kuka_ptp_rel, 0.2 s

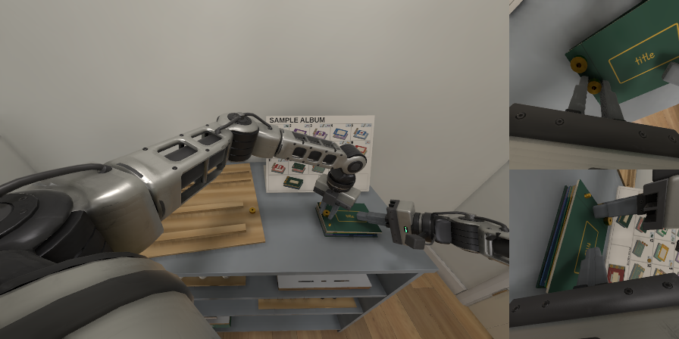R joints 88 15 -136 55 23 44 155, 573 -5 63, 10 86 -50, 6 50 87, 0. L joints 86 16 -104 66 92 -75 -137, 535 87 49, 0 1 -100, -12 -99 -1, 20. Torso joints 457. Base. Camera 108 53 494, 63 49 -60, 62 -79 0

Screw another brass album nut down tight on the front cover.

R: PTP_REL {A1 0.03, A2 0.03, A3 0.01, A4 0.07, A5 0.00, A6 -0.04, A7 -0.02}
L: PTP_REL {A1 -0.61, A2 0.14, A3 1.33, A4 -0.28, A5 -0.55, A6 -0.83, A7 -18.77}
L: GRIP(17.9)
